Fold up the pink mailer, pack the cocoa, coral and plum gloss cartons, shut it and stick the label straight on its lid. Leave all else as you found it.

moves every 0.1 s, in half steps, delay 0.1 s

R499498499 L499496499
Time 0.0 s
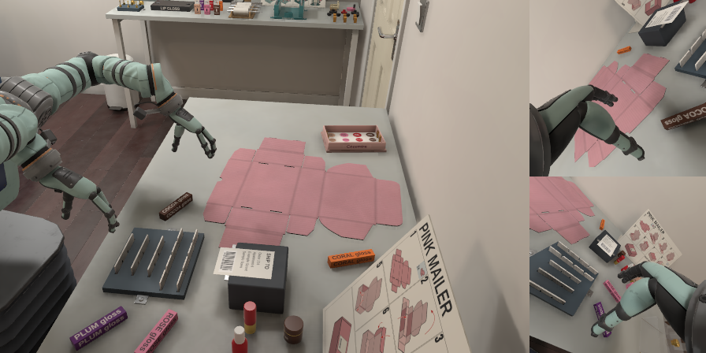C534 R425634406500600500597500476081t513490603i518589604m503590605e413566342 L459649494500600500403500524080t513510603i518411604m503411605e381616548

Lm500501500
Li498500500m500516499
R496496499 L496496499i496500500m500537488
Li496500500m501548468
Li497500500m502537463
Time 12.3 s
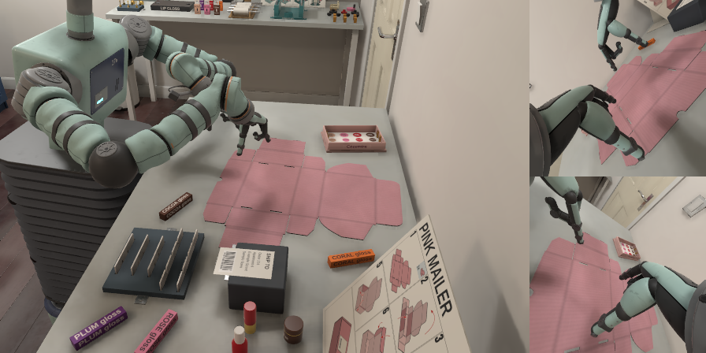C534 R499646496500600500573500569061t513489603i513589604m505537562e432618428 L477651528516599494407517533061t513511603i513411604m505463563e469639603

hold
hold
hold
R520532495500488500500t500504501i500497501 L482532479500496500500t500496501i500503501
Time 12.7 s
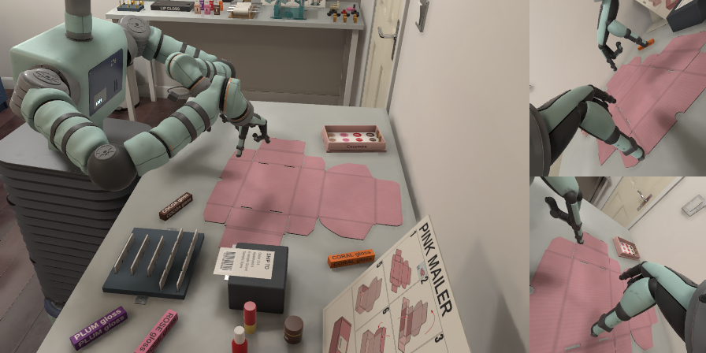C534 R499646495500600500573500569061t513489603i513589604m505537562e432618428 L477651527516599494407517533061t513511603i513411604m505463563e469639603

R538566485500476500500t500508501i499492501 L467566454500492500500t500492501i499508501
R544578482500474500500t500511497i500489497 L471578453500494500500t500489497i500511497
R541576485499476499500t500512491i500488491 L479580464499496499500t500487491i500512491
R534572495499484499500t500512487i500488486 L486578480t500488487i500512486
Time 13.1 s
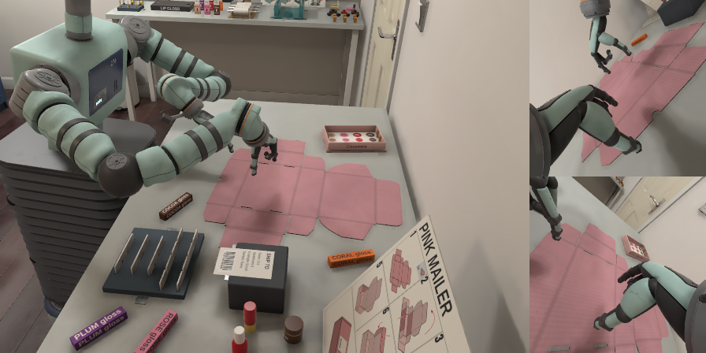C534 R506658492499600500562500578049t513497604i513581605m505537562e433626433 L472663519516599495406517529049t513503604i513419605m505463563e465646596

R528568503499492499500t500510489i500492490 L493568493t500491489i500508490e493512507
R525566506499496499500t500507499i500495499m500500499 L496540499t500494499i500505499m500500499e500500506
R521562507t500499499i500500499m499500500 Lt500501499i500500498e503496503
R511546503t500501499i500498499m500499500 Lt500498499i500502499
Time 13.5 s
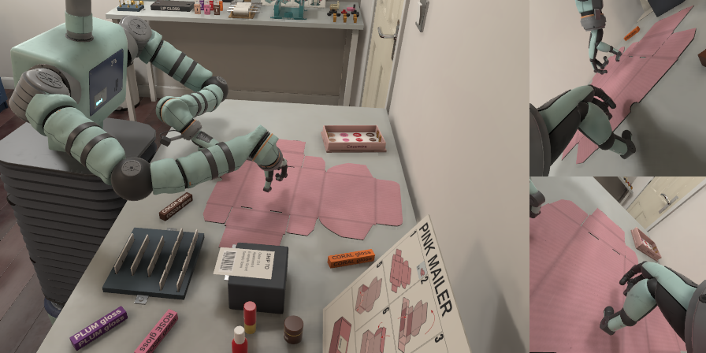C534 R514676492499600500555500584029t513511594i513568594m505537562e436634440 L471678516517598495406518529030t513490594i513432594m505463562e463651596

R501528501t500510496i501490495m500500498 Lt500489496i501510495m501500498
R499518501t500500498i500501499m501500500 Lt500499497i500500499m501500500
R497512500t500499499i500502500m500500501 Lm500500501
R497506500t499496500 L499498501
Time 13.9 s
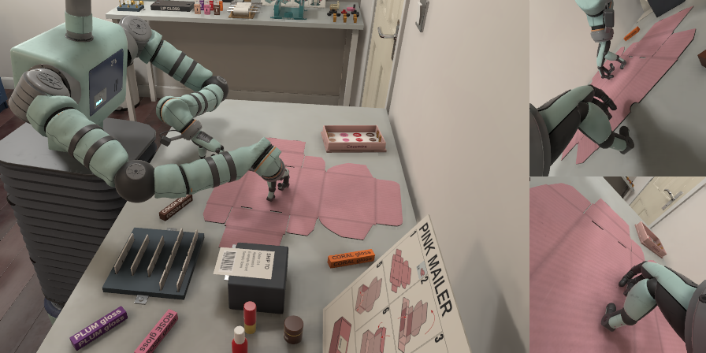C534 R515682492500600500555500583023t513515591i513564591m505536561e437637444 L471677516517598495406518529023t513485591i514436591m506463561e463651596

Rt500495500i500503501
Rt499495500
Rt500494500i499504501
hold
Rt501494500i499504501
Rt501494500i499504501
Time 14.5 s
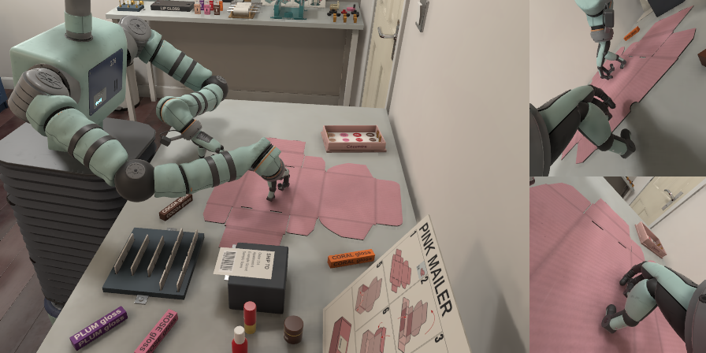C534 R515682492500600500555500583025t512513590i513566591m505536563e437638444 L471678516517598495406518529029t513489590i513432591m505463563e463650596

Rt501494500 L500498497
Rt501494500
Rt501494499
Rt501494499
Rt502494499
R497508497t501496500i500501501
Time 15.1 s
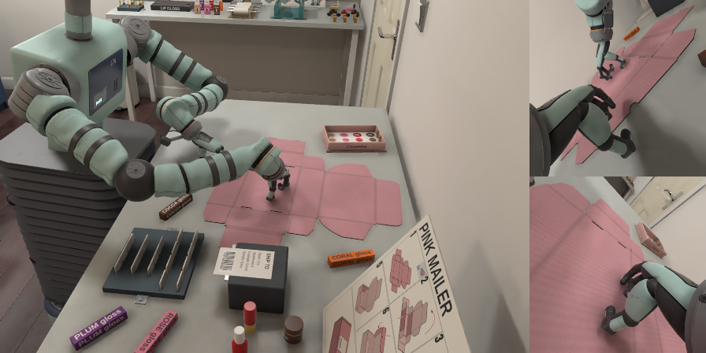C534 R515682492500600499555500583029t512511591i513568591m505536563e437637444 L471678516517598495406518529029t513489590i513432591m505463563e463650596

R494510497t501501500i500497500m500500499 L500498500
R493510501t501505499i501494499m500500497 L500500500
R491510508t501505499
R488510520m500500497 L500500500
R487508532t502502500i500500501m500500497
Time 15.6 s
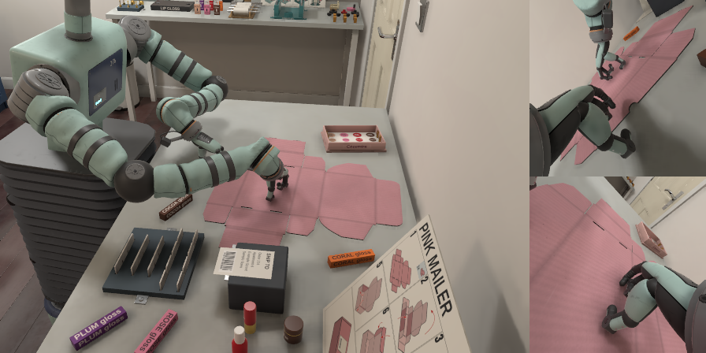C534 R514682493500600499555500583023t511514590i514563590m505536560e437638444 L471678516517598495406518529029t513489590i513432591m505463563e463650596

R485506539t502499501i499502501 L500500503
R484506541i499504502m500500498
R485506537t502498501 L499500501
R485506534m500501500 L499500501
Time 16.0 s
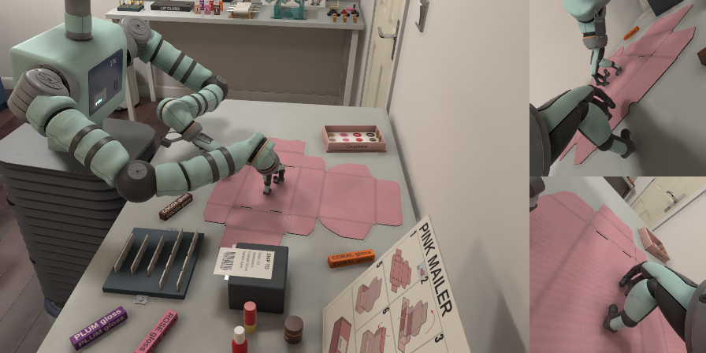C534 R512683501500600499555500583022t510515590i514563590m505536557e437639445 L471679516517598495406518529029t513489590i513432591m505463563e463651596

R490508527t503498500m500500502 L499500501
R491508520i500504501 L500500500
R493508513m500500502 L501500501
Ri499503501m500500502
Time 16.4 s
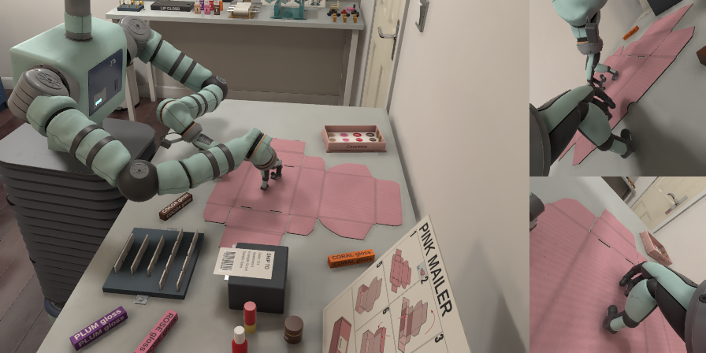C534 R510682505500600499555500583024t510514590i514564590m505536559e437639446 L471679516517598495406518529029t513489590i513432591m505463563e463651596

L499498501
R496508504
Rt503498501
hold
Rm500500501
L500498503
R497508503
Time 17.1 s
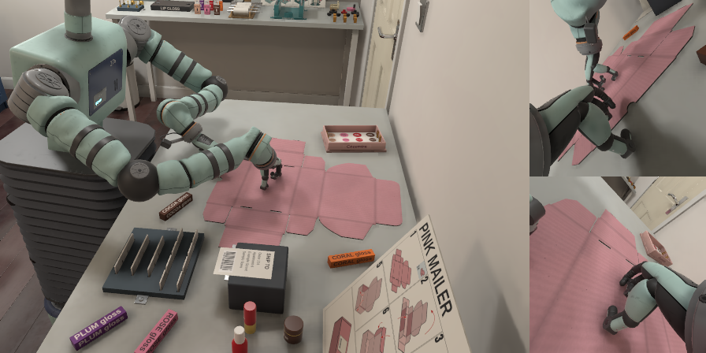C534 R510682505500600499555500583025t510513590i513565590m505536560e437639446 L471679516517598495406518529029t513489590i513432591m505463563e463651596

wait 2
R499496499
R500482492
R507468473 L499496501500498500500
R513460453t500499500i500501500m500500501 L496496501
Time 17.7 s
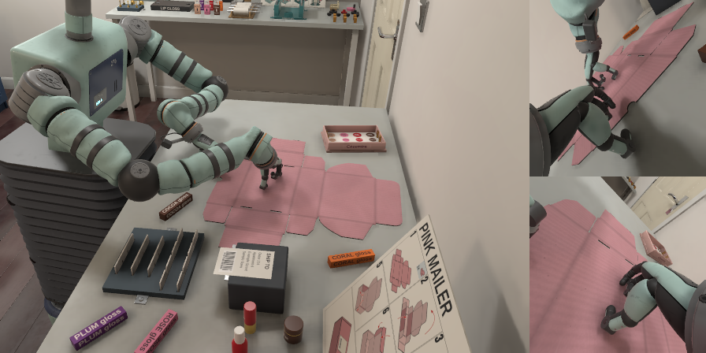C534 R511681505500600499555501583027t513512591i513566591m505536561e438638446 L472680516517598495406518529029t513489590i513432591m505463563e463651596

R513472445i500501500 L496498501500500500500
R515486449
R509494472
R502496490
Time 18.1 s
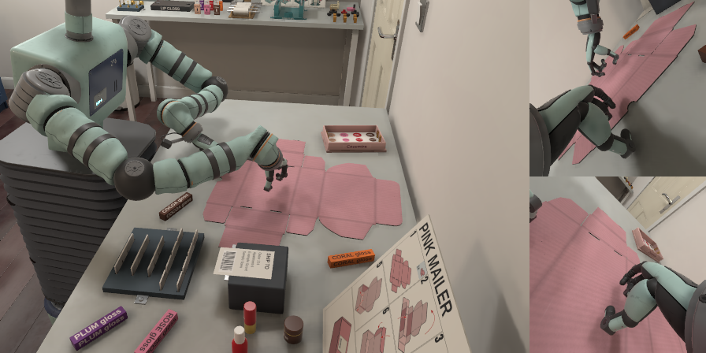C534 R514676494500600500555500583028t513511591i513567591m505536562e437635442 L471679516517598495406517528029t513489590i513432591m505463563e462651596

hold
hold
L497496500
hold
R499498504
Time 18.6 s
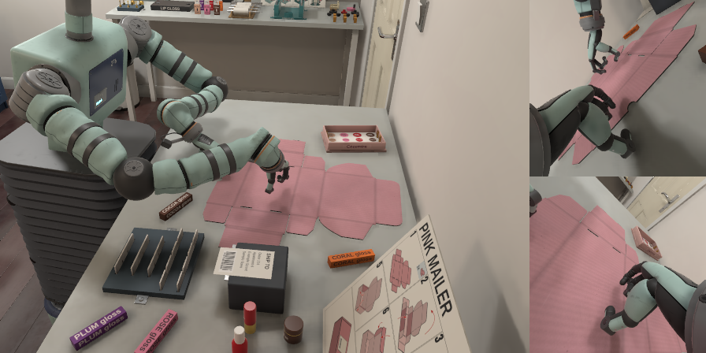C534 R514676492500600500555500583028t513511591i513567591m505536562e437635442 L471679516517598495406517528029t513489590i513432591m505463563e462651596

hold
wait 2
Rt500500501i500501502m500500501
Rt501497506i500506508m500501510
Rt502490512i502514513m499508527
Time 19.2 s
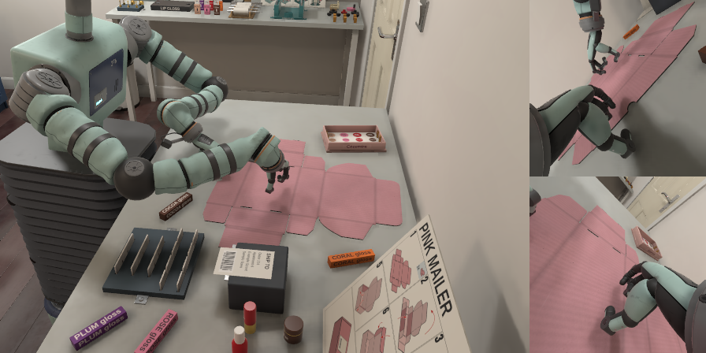C534 R514676493500600500555500583029t513511591i513568592m505536563e437635442 L471679516517598495406517528029t513489590i513432591m505463563e462651596

Rt499483512i503517511m498532540
Rt500482507i504513505m499550532
Rt501489501i503505501m500539517
Rt500495499i502503499m500524502
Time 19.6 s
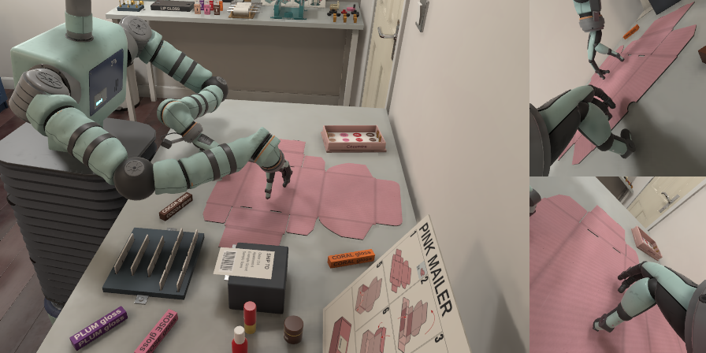C534 R514676493500600500555500583074t513493604i516587605m503572605e437635442 L471679516517598495406517528029t513489590i513432591m505463563e462651596

Rt499498499m500512499
Ri501502500
hold
R499498501t500499500
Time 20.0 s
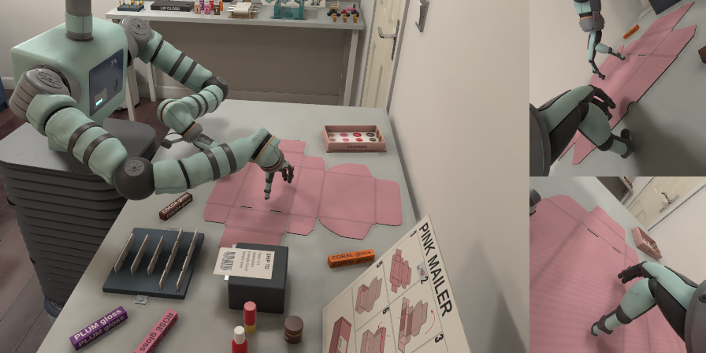C534 R514676493500600500555500583081t513490603i518590604m503589605e437635442 L471679516517598495406517528029t513489590i513432591m505463563e462651596

R499506501
R497516500
R497518500
R497514503
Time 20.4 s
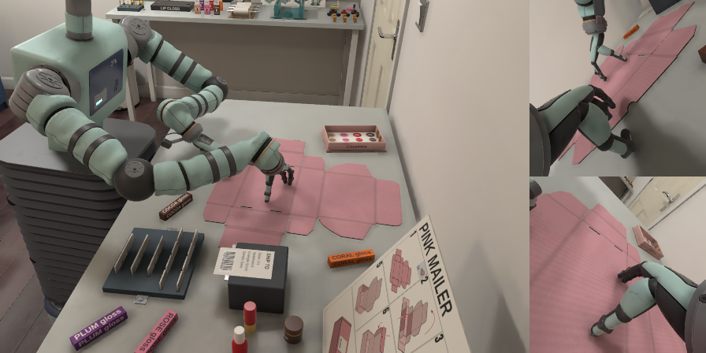C534 R515678493500600500555500583081t513489603i518589604m503590605e437636443 L471679516517598495406517528029t513489590i513432591m505463563e462651596

R496508507
R493508513m500500501
R490508524
R487506535
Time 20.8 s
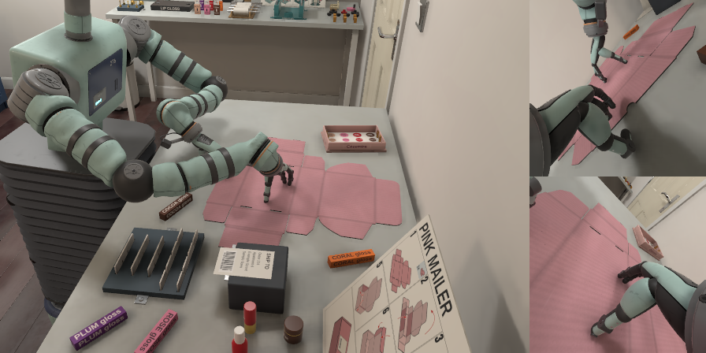C534 R514679493501600501556499583081t513489603i518589604m502589604e436637443 L471679516517598495406517528029t513489590i513432591m505463563e462651596

R485506539m503501501
R485506539
R485506537m503502502
R485508531m503502502
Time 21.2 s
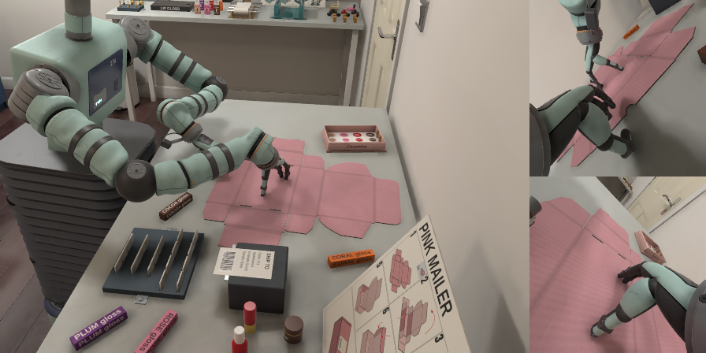C534 R512679501502600501556499583081t513489603i518589604m502589604e437638444 L471679516517598495406517528029t513489590i513432591m505463563e462651596

R488508525m504501501
R491508520m504501501
R493508513
hold
